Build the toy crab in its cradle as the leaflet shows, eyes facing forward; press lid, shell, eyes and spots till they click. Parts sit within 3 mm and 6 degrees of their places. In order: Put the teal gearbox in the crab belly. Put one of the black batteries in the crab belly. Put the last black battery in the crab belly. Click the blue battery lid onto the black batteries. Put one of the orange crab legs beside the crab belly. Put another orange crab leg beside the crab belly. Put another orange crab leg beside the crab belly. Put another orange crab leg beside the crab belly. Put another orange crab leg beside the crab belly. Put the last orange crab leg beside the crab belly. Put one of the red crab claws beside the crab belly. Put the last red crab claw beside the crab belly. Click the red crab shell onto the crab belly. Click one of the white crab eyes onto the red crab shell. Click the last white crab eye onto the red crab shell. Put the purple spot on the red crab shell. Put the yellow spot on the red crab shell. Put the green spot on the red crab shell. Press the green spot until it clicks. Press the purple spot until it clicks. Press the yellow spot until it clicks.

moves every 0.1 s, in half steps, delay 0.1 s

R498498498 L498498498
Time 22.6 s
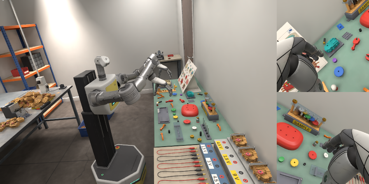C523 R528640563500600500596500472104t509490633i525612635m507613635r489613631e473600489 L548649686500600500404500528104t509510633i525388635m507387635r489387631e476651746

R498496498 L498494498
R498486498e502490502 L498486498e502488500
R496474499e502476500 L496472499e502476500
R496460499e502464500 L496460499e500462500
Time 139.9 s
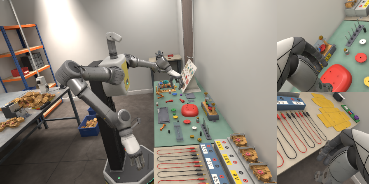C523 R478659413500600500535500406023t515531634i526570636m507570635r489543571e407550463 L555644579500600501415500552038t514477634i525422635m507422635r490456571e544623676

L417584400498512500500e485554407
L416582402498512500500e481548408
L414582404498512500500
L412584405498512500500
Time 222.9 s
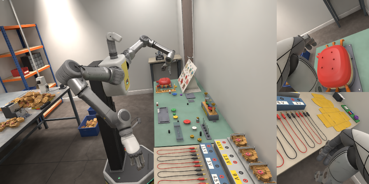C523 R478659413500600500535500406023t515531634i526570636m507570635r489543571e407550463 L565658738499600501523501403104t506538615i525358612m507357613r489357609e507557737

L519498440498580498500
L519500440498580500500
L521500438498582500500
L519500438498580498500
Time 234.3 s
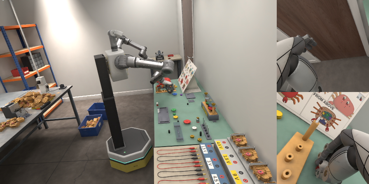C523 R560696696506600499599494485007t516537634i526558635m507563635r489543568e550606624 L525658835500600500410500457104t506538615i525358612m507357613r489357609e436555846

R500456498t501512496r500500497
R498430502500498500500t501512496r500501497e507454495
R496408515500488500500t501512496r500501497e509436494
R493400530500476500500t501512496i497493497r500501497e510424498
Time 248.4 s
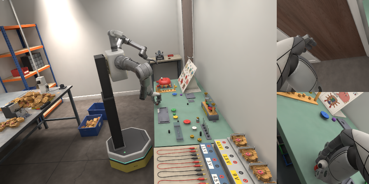C523 R519693634505600503586494551007t516537634i526561635m507559635r489543568e497587554 L525658835500600500410500457104t506538615i525358612m507357613r489357609e436554846

R514450524t501512496r500501497e507472503
R530452548t501512496r500501497e529496516
R543460570500498500500t500512496r500501497e560510531
R552472585t500512496r500501497e591516550
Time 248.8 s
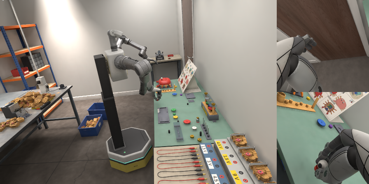C523 R522684639505600504586494551007t516537634i525562635m506558635r489544564e498582554 L525658835500600500410500457104t506538615i525358612m507357613r489357609e437554846

R554478589500496498500t500512496e601516565
R555480595t500512496r500501498e604518571
R558480608500498498500t500512496r500502499e607520588
R562480624500496500500t500512496e607520601
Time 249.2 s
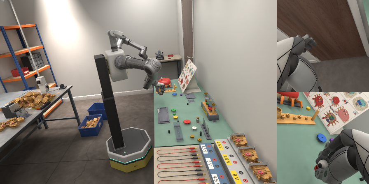C523 R534679657505600503584494553007t516537634i525561635m506558635r489545561e517585566 L525658835500600500410500457104t506538615i525358612m507357613r489357609e436554846

R561478630t500512496e601514612
R553476631502496498500t500512496e592504621
R545474633502496498500t499512496
R537476632t499512496
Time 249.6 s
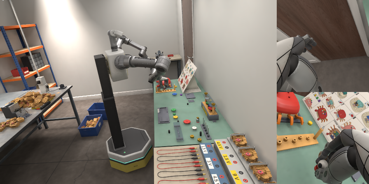C523 R547674687505600504583494556007t516537633i525561635m506558635r489547560e542587595 L525658835500600500410500457104t506538615i525358612m507357613r489357609e436554846

R529474631502496498500t499512496e559494628
R523476630502496498500t499512496e549492630
R513476632502496500500t499512497e536490626
R505476633502496500500t499512497e528494629
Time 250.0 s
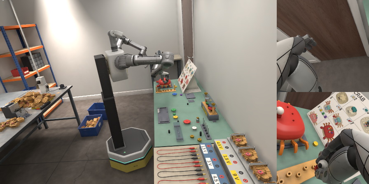C523 R553670714504600504581494558007t516536633i525561635m506558635r489547560e552586621 L525658835500600500410500457104t506538615i525358612m507357613r489357609e436555846

R497476632t499512497e519494631
R493478633502496498500t499512496m500495498e508496626
R487476634502496498500t499512496e500498628
R482482628502496500500t499512496e493506623
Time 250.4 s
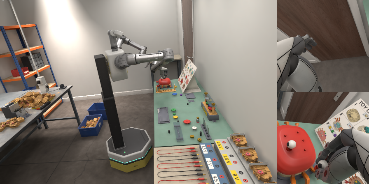C523 R553666742504600504580494560007t516536634i525561635m506558635r489547560e554584648 L525658836500600500410500457104t506538615i525358612m507357613r489357609e436554846

R480496617t498512496e485512612
R483512596502498500500t498512496e482520592
R488530565502498498500t498512496
R494536537t498512496
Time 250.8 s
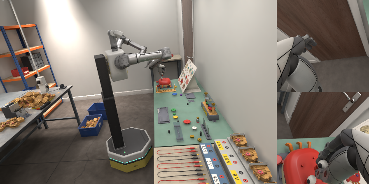C523 R550666764504600504579495561007t516537634i525561635m506558635r489547560e551585665 L525658836500600500410500457104t506538615i525358612m507357613r489357609e436554846

R496538515t498512496
R498528502t498512496
R499514496502498500500t498512496
Rt498512496
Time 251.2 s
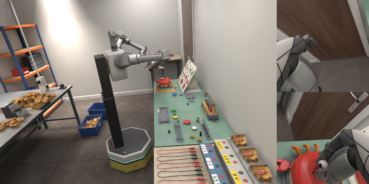C523 R549673769505600504578494562007t516537634i525561635m506558635r489547560e550592670 L525658835500600500410500457104t506538615i525358612m507357613r489357609e436554846

R499500496t498512496
Rt497512496
Rt497512496
R498502498500504500500t497512496
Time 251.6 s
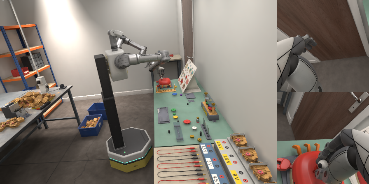C523 R549674769504600505578494562007t516536634i525561635m506558635r489547560e550593670 L525658835500600500410500457104t506538615i525358612m507357613r489357609e436554846

R496506499500506500500t497512496
R496508499t497512496
R497508496t497512496
R499508496t497512496
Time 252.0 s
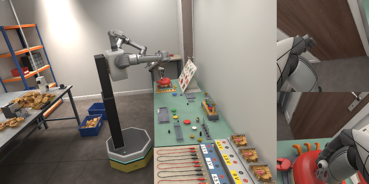C523 R548675769504600504580494560007t516536634i525561635m506558635r489547560e549595671 L525658835500600500410500457104t506538615i525358612m507357613r489357609e436554846

R499506496t497512496
R498506498t497512496
R498506498t496512496
R498506498t496512496
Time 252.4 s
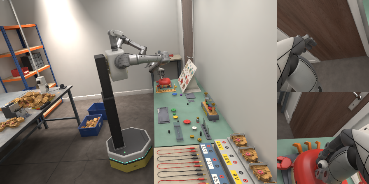C523 R548677769504600504580494560007t516536634i525561635m506558635r489547560e549596671 L525658835500600500410500457104t506538615i525358612m507357613r489357609e436554846

R498504498t496512496e499500504
Rt496512496
Rt496512497
Rt496512497
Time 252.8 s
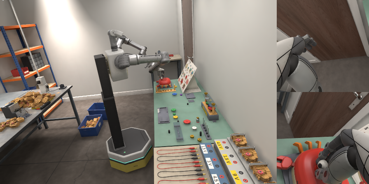C523 R548678769505600504580494560007t516536634i525561635m506558635r489547560e549596671 L525658835500600500410500457104t506538615i525358612m507357613r489357609e436554846

Rt496512497
Rt497518494i499491497m500493497
R498504498t498528488i498486494m499488494r500499501
R498506498t499530487i497485494m499487493
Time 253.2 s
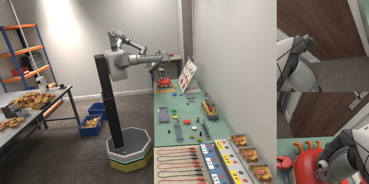C523 R548678769505600504580494560007t516537634i526561635m507558635r489547560e549596671 L525658835500600500410500457104t506538615i525358612m507357613r489357609e436554846

R498510498t499530487m499487493
R498516498t498529488i496484494m500489495r500500499
R500524498t498528488i497483493
R500530500t498528488
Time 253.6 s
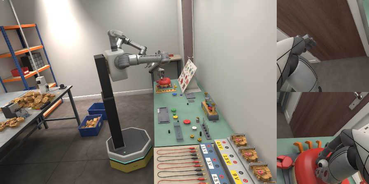C523 R548678769505600505580493560003t517538633i525561635m505554634r489546561e549597671 L525658835500600500410500457104t506538615i525358612m507357613r489357609e436554846

R498534500t503530487i496485493m500489493
R498534500t503530487i495486494
Rt503530487
R506530499t503527489m502497499
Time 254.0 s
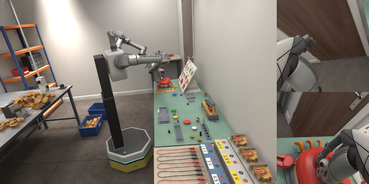C523 R547679769505600505579493561000t517540632i526561635m504548629r489546560e549598671 L524658835500600500410500457104t506538615i525358612m507357613r489357609e437554846

Rt503527488
Rt503527488m501496498
Rt503527489
Rt503527488
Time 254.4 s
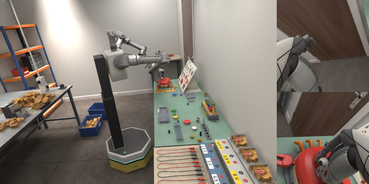C523 R548679769504600506579493560000t517540632i528562635m506547630r489546560e549598670 L525658835500600500410500457104t506538615i525358612m507357613r489357609e437554846

R501528504498498498500t502524490i495485494m500497499
R503520504498494498500t502521492i496486495m500499500
R503510504498490498500t502519493i496487495
R501500504498486498500t501517494i496488496m501501500e502482502
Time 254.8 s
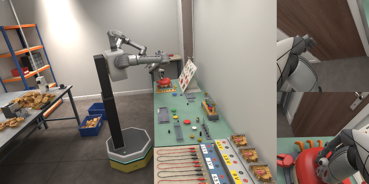C523 R548679769504600506578493563000t517540632i527562636m505547630r489546560e549598669 L525658835500600500410500457104t506538615i525358612m507357613r489357609e437554846

R501494504498486498500t501517494
R501492504t501516495i496488496
Rt501516495
Rt501516495m500502501
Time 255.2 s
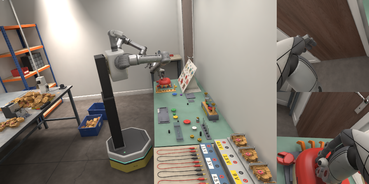C523 R549679768503600505573494568000t517539633i527563636m506547631r489546560e550595668 L525658835500600500410500457104t506538615i525358612m507357613r489357609e436554846

Rt501516494
R497494507500498498500t501515494
R499494504500492498500t501515495m500501500
R499494504500488498500t501515495i497488496
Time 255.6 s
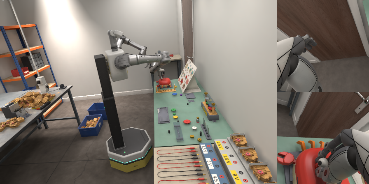C523 R548679768503600505573494568000t517540633i527564636m506548631r489546560e550595668 L525658835500600500410500457104t506538615i525358612m507357613r489357609e436554846

R499494504500486498500t501515495
R499494504500488498500t501515495
Rt501515495
Rt501515495
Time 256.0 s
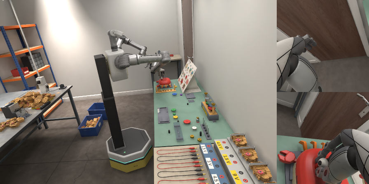C523 R548679768503600505567494574000t517540633i527563636m505548631r489546560e550594667 L525658835500600500410500457104t506538615i525358612m507357613r489357609e436554846

Rt501515495
Rt501515495
Rt501510497i497492497
R499496504t500502499i499498499
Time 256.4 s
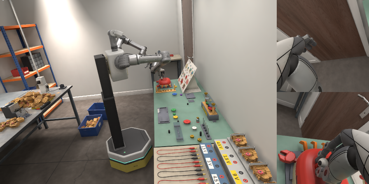C523 R548679769503600505567494574000t517540633i527563636m505548631r489546560e550594667 L525658835500600500410500457104t506538615i525358612m507357613r489357609e436554846

R499498504t500499500i500501500
hold
Ri500501500m500502500
R496496503t500499500i500501500m500503501
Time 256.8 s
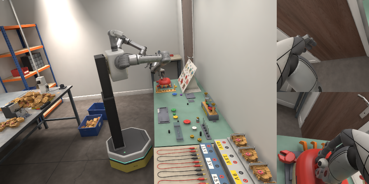C523 R549679769503600505567494574003t516537633i527565636m506548631r489546560e550594667 L525658835500600500410500457104t506538615i525358612m507357613r489357609e436554846

R496490503t500497500i500504500m500506501
R496476503t499492500i499506500m500517503r500499504
R496460501t498488500i499508499m500525503r500497507
R498446498t498488500i499509499m501530502r500498508
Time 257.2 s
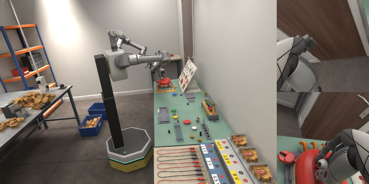C523 R549676769503600505567494574016t516532634i527569636m505559633r489545562e551592667 L525658835500600500410500457104t506538615i525358612m507357613r489357609e436554846

R502442488500506500500t498489501i499509500m501527500r500499506e504452489
R512446464500516500500t498490500i499510500m501513501r500500504
R524454435500530500500t499494500m501502501
R534474408498544502500t500498500m500496501r500500502e510484446
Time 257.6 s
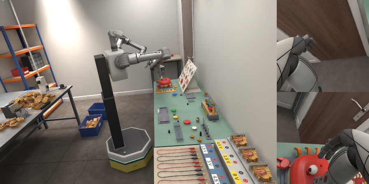C523 R550666765504600505572493569050t513518634i526581636m506587635r489543570e552584662 L525658836500600500410500457104t506538615i525358612m507357613r489357609e436554846

R543490386498556502500t500501500e509490440
R547498375498562502500e508496434
R548500371498564502500e506496432
R548502371496564503500e502502435
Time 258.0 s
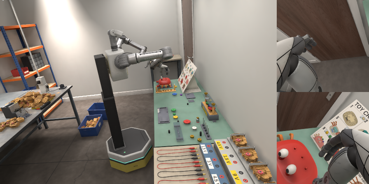C523 R558663745504600504591495541050t513518634i525583635m506584635r489543571e554582651 L525658835500600500410500457104t506538615i525358612m507357613r489357609e436554846

R548504371496564503500e500502435
R548512371496564503500e498506438
R548530371496564503500e497520440
R550554371498564502500e493532440
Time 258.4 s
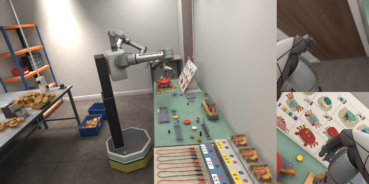C523 R569665716503600501600497492050t513518634i525583635m506584635r489544571e554583633 L525658835500600500410500457104t506538615i525358612m507357613r489357609e436554846

R550578369498564502500e491550445 Le506504501
R550588369498564502500e488558447
R545590375498562502500e487560454
R541566390500554500500e488538461
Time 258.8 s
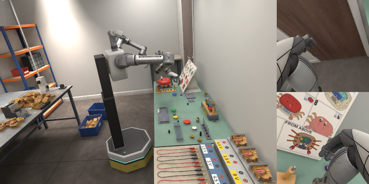C523 R578679694501600500589499455050t513518634i525583635m506584635r489544571e552591624 L525658835500600500410500457104t506538615i525358612m507357613r489357609e436555846

R532544410500544500500e489526469
R521520442500528500500e493514481
R509506470500514500500e497506492
hold
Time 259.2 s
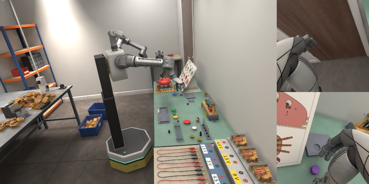C523 R586689675500600501570501429050t513518634i525583635m506584635r489544571e550597616 L525658835500600500410500457104t506538615i525358612m507357613r489357609e436554846

R499498496
hold
hold
R498504498t500502500i500497500m500498500
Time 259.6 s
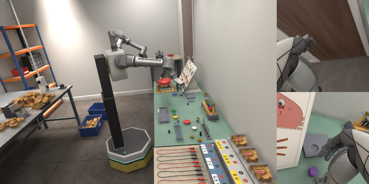C523 R586689674500600500569500428050t513518634i525583635m506584635r489544571e549597616 L525658835500600500410500457104t506538615i525358612m507357613r489357609e436554846

R498510500t501505500i500495500m500495500
R498516500i500495500
R498522498t501504500i500495500m500495500
R498526498t501503500i500495500m500495500
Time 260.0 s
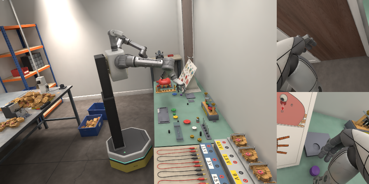C523 R586692675500600500569500428039t514523634i525578635m506578635r489544571e549599617 L525658835500600500410500457104t506538615i525358612m507357613r489357609e436554846

R498526498t501503500i500495500m500495500
R500518498t501503500i500495500m500495500
R500512498t501503500i500495500m500495500
Rt501504500i500495500m500495500
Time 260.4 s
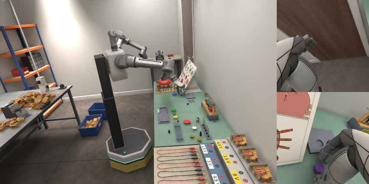C523 R586696675500600500569500428031t514526634i525572636m506573635r489544571e549602617 L525658835500600500410500457104t506538615i525358612m507357613r489357609e436554846

Ri500495500m500495500
Rt501504500i500495500m500495500
Rt501504500i500494500m500495500
Ri500494500m500495500
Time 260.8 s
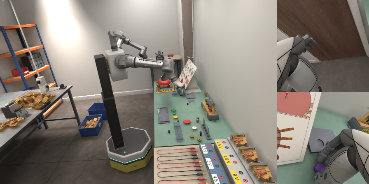C523 R586697675500600500569500428020t515530634i525565636m506566635r489544571e549603618 L525658835500600500410500457104t506538615i525358612m507357613r489357609e436554846

Rt500499500i500498500m501500500
Rt501508498i499497498m500497498r500500499
Rt502517495i499494497m500494496r500500497
R497498496t502516496
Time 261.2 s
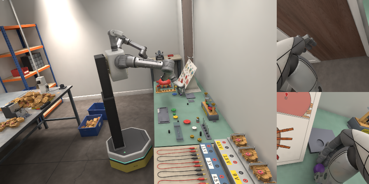C523 R586697675500600500569500428018t515530634i525564635m507565635r489544571e549602618 L525658835500600500410500457104t506538615i525358612m507357613r489357609e436554846

R497492496t501514496m500494498r500500497
R498482498t501514497i498493498m500493498r500500497
R495456507500498500500t501514497r500500497e507470503
R493430519500492500500t501514497r500500497e509454505
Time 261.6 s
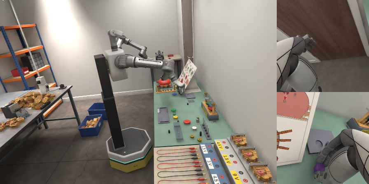C523 R586694675500600500569500428016t515532634i526564635m507565635r489544567e549602617 L525658835500600500410500457104t506538615i525358612m507357613r489357609e436554846

R483410547500478500500t501515496m499492497r500501497e510446513
R471402575500464500500t501517495i499491497m499491496r500501497e513444528
R464402603500454500500t502519494i499490497r500501497e516444548
R458412618498446500500t502520493i498490496m500490495e516454560
